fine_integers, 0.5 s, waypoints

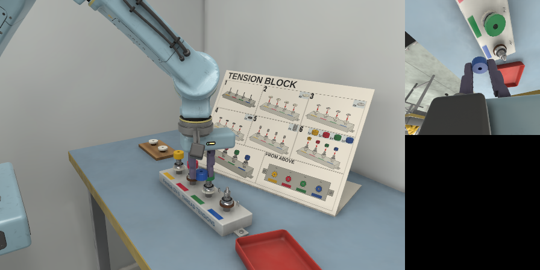R 492 -269 119, 0 1 -100, 95 -30 0, 25. Camera 161 -805 427, 51 79 -34, 84 -54 0
49156,-26940,11919,-25294,-18504,-55,2489

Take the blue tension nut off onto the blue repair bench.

46249,-23562,6685,-30956,-5091,79,0
